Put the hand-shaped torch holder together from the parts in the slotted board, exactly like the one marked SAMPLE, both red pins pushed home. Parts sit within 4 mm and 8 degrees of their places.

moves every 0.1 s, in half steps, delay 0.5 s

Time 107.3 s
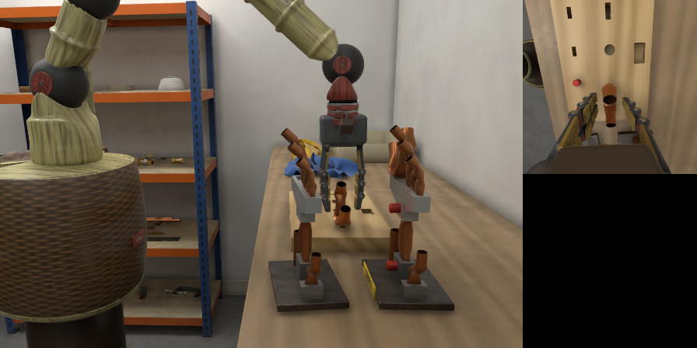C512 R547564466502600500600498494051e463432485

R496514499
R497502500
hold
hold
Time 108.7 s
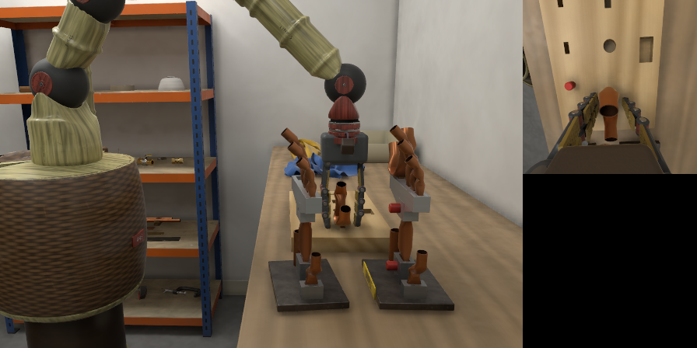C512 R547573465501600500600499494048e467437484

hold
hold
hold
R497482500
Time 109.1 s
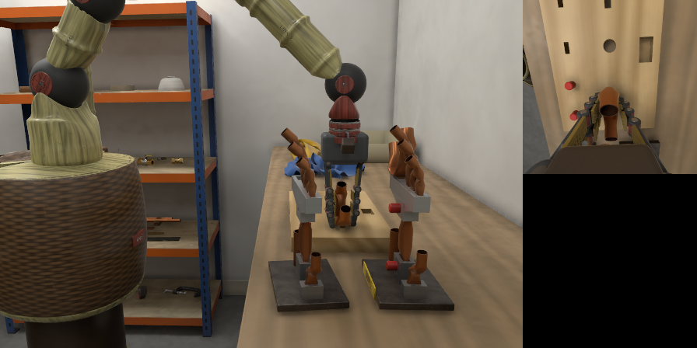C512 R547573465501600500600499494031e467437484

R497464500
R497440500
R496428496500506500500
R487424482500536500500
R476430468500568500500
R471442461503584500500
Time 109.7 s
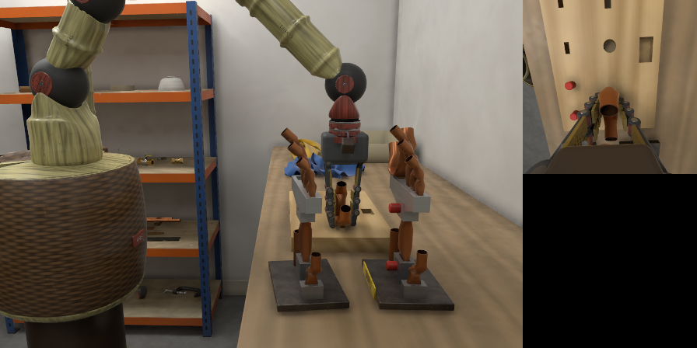C512 R547572465501600500600499494031e467437484

R470452459503586500500
R471460461501586501500
R474460463499586501500
R474462463499586501500
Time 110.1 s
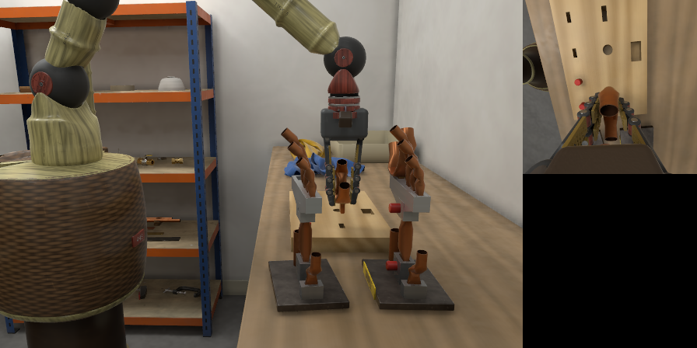C512 R546559464501600500599499483031e461429485

R473464465500586500500
R473466465501586501500
R474464466501586501500
R477464466500586500500
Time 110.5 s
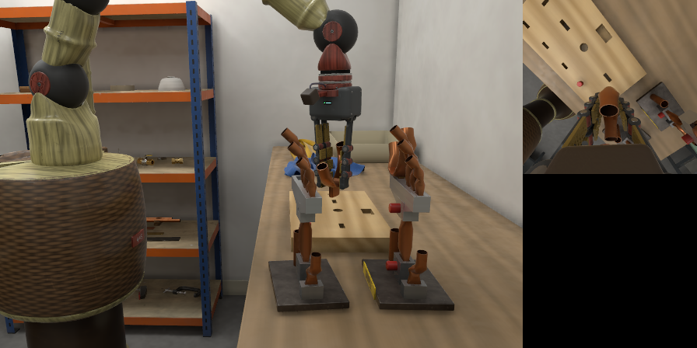C512 R541548456502600501570499428031e454423482

R474466466500586500500
R473464468500586500500
R473464465501586499500
R471464463501584499500
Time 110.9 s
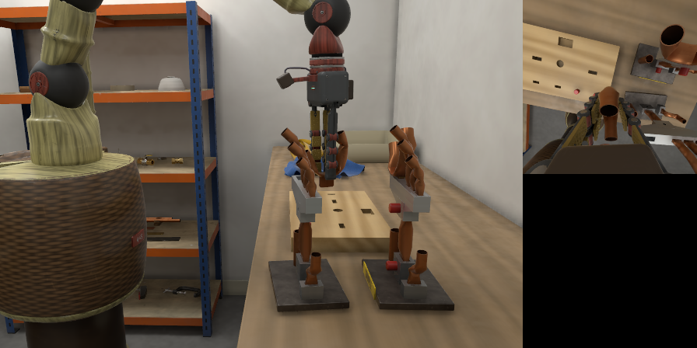C512 R535541448502600500513500401031e449419480

R470462459501586501500
R467464456501586501500
R466474452500582500500
R473498465500564500500
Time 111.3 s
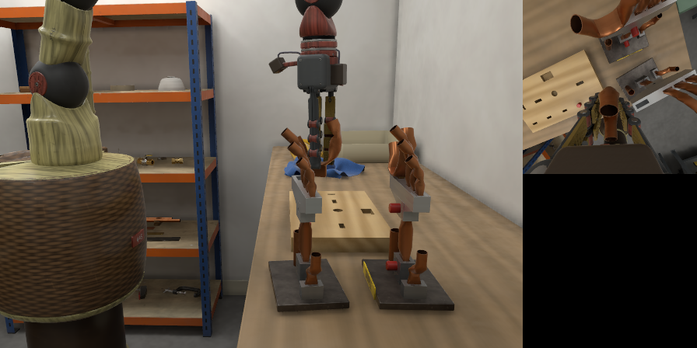C512 R530534441502600500451501413031e444416478

R483516480500542500500
R493518493499522501500
hold
hold
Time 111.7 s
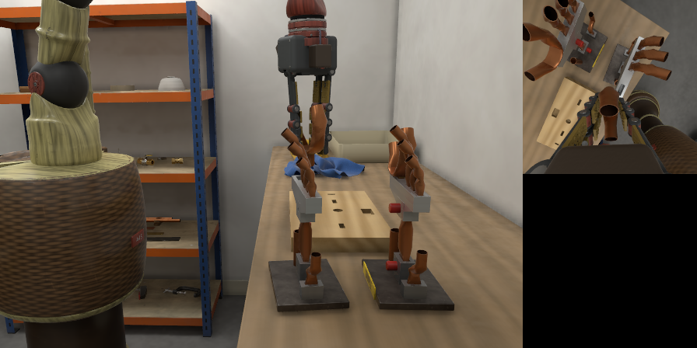C512 R524527432502600500408502460031e439413476

hold
hold
hold
hold
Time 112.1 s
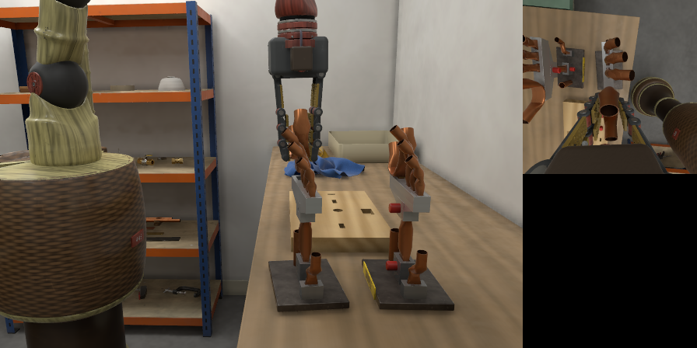C512 R520529426502600500400502494031e438413473

R499496504
hold
hold
hold
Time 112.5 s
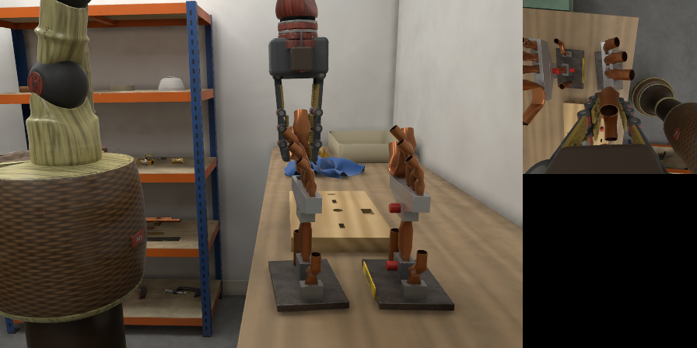C512 R520529426502600499400502494031e438413474

hold
hold
hold
hold
hold
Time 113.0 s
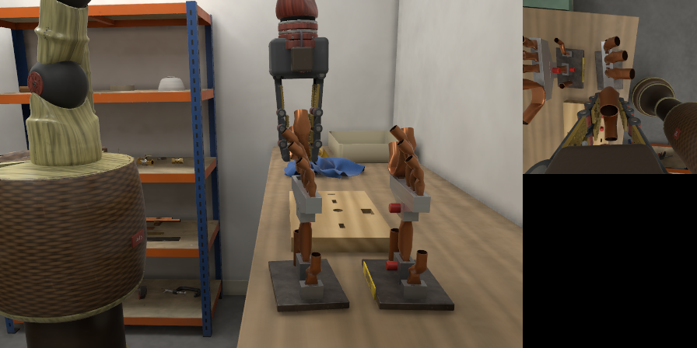C512 R520529427502600499400502494031e438413474

R499498501
R499502501
R499506501
R500506503
R500504503499500501500
R499502501
R499504501
R499504501
R497504503
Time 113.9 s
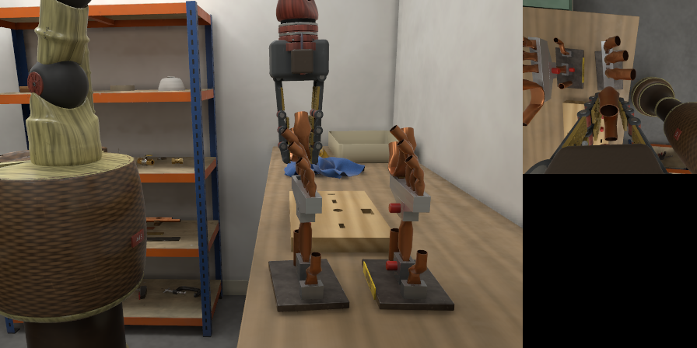C512 R521531426502600499400502494031e438413473

R497504503
R499506501
R499506501
R499506501
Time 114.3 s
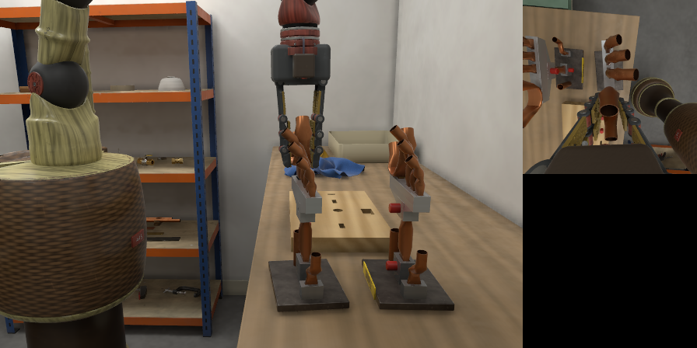C512 R521532427501600499400501494031e439414473

R499506501
R499506501
R499504501
R499502501
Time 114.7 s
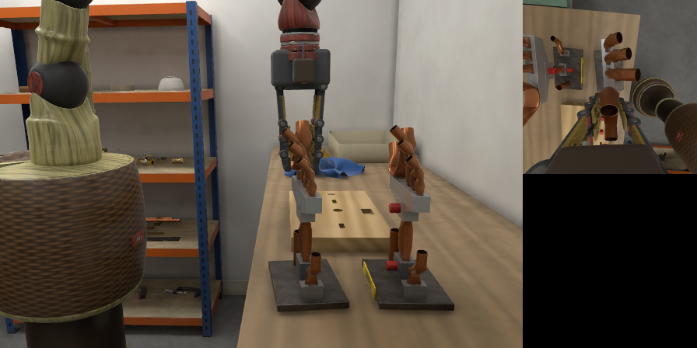C512 R521534427501600499400501494031e440415473

R499500501
R499500501
hold
hold
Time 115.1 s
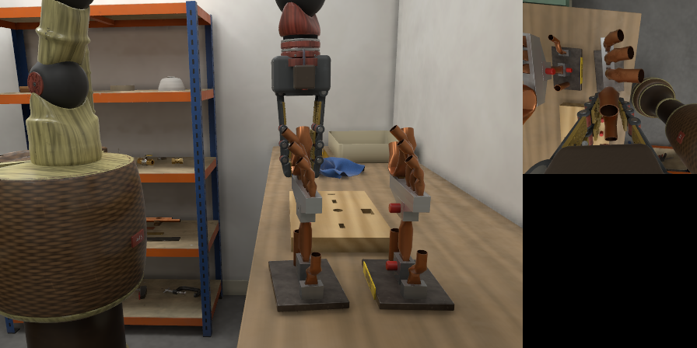C512 R521536426501600499400501494031e441416472

R499498501501500501510
R499498501501500501507
hold
hold
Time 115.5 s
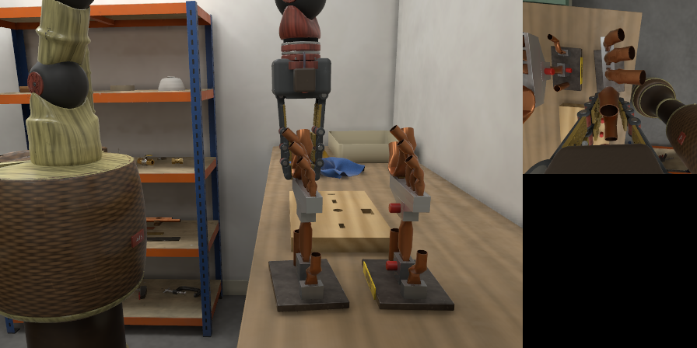C512 R521537426501600499400501494031e441416472

hold
hold
hold
hold
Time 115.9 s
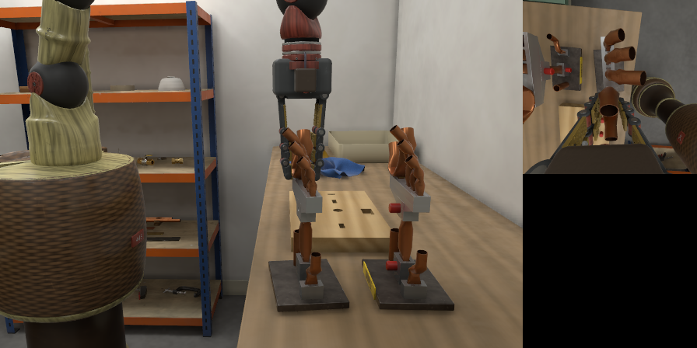C512 R521537426500600499400500494031e441416472

hold
hold
R497464503
R497430506499498499500
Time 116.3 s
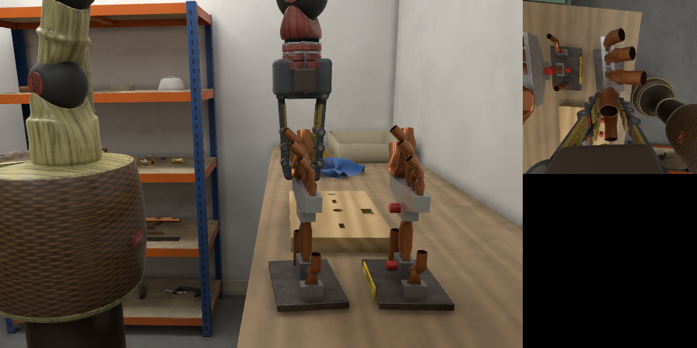C512 R521538427500600499400500494033e441417472

R502402521497488497500
R503404548497476497500
R511448586496466496500
R515506616494460494500
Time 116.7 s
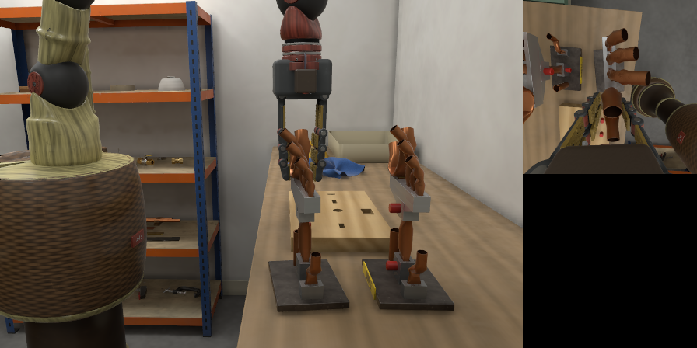C512 R521538426500600500400500494038e441417472

R517544629493456493500
R517554626493454493500
R514564620491452494500
R512574610491452494500
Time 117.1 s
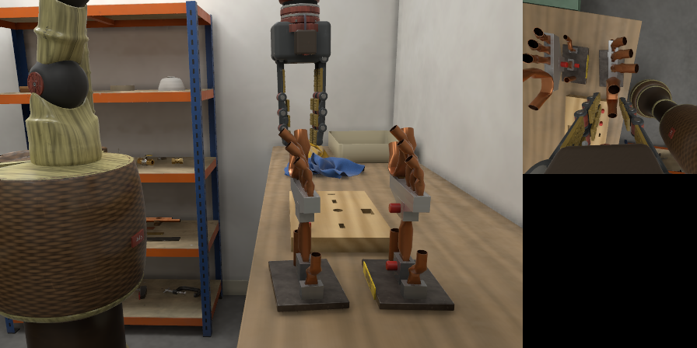C512 R522521431503600498401502485038e435410478

R508596589491454494500
R505614561491456494500
R502620533493462496500
R500610511494470494500
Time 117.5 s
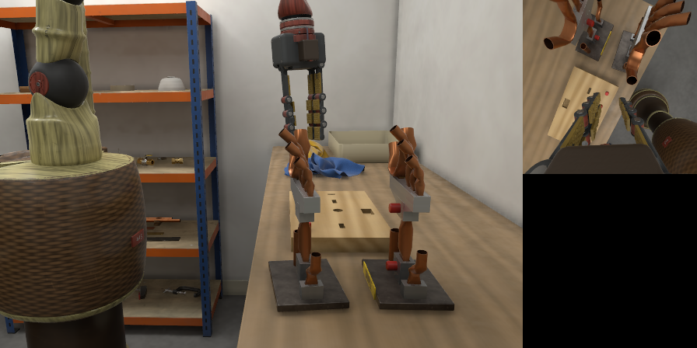C512 R526527456508599494411505455038e432407489

R497584500496480496500
R494554497497488497500
R496526499500494497500
hold
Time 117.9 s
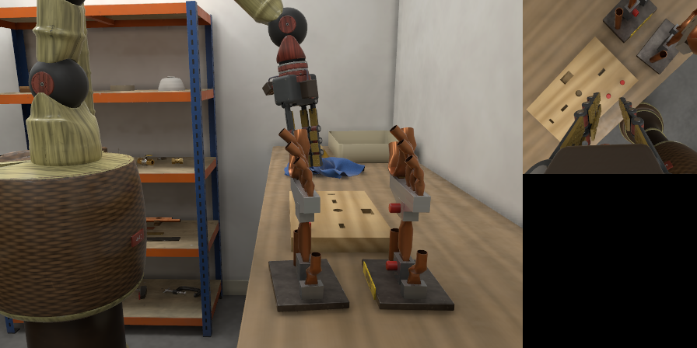C512 R528547476514598490431502427038e438412495

hold
hold
hold
hold
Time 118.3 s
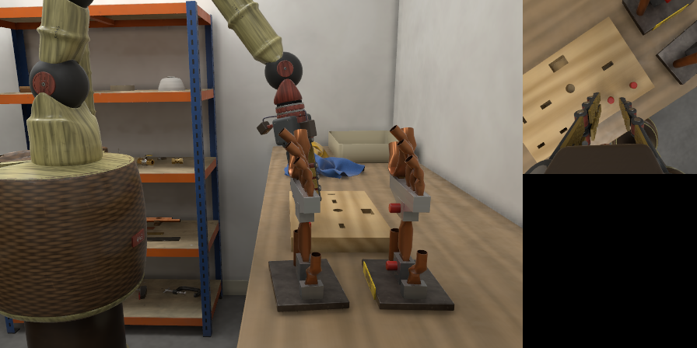C512 R529566477517598488444500417038e447420495

R499498496
R497498494
hold
hold
hold
